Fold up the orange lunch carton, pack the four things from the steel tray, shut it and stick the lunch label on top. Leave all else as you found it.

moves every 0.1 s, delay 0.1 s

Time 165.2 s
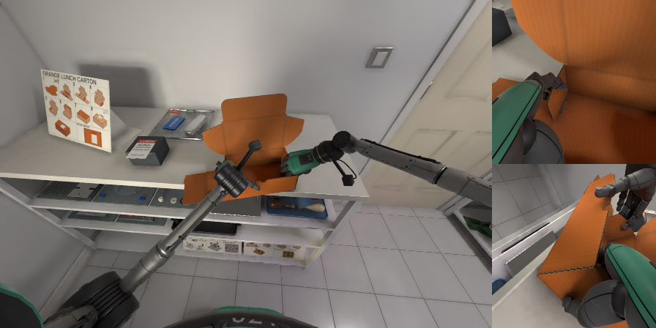C545 R541625356494593537402501482005t515540623i521560624m504561624r487561621l473561609e605557275 L495618351541583537570496429096t515534609i521377613m504372612r488376610l471380590e435604257 E503543

Rt501513495 L496500498492509507500
R498501501 L495498498491511510500t499499501i486482482
R499502501 L495496498492511510500t500497503
R499503500 L496494497492510509500t500496503
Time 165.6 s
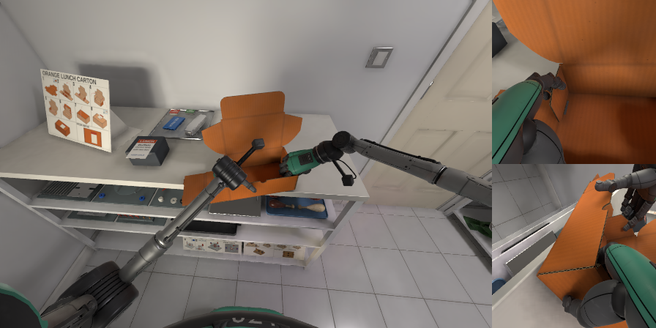C545 R541626356494593537402501482005t515540623i521560624m504561624r487561621l473561609e605557275 L492617350532592522560498420096t514533610i520376612m504374613r488376610l471380590e433601262 E503543

R499503499 L497493496493509508500i487483483
L498491496493508508500i487484484
R501501500t501512496m500497500r501498500l500498499 L496490497494508509500t500499501i486487487m510524503
Rt502512496m500497499 L495487497495508508500i489496494m507504500
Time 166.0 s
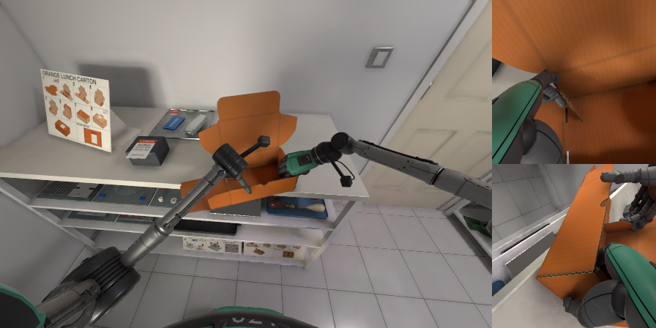C545 R541626356494593537402501481005t515541623i521560624m504562624r487562621l473562610e604558275 L491615348522597510551497414096t515530612i515361599m509405620r488376610l471380590e434599267 E503543

Rm500497499 L497485496496509506500i502509509m499481498
Ri499493498m500497499r500498500 L497485496498508505500i506513513m497477497
Rt500511496 L498492498499505503500i506514513m495474495
Li502512510m498483495
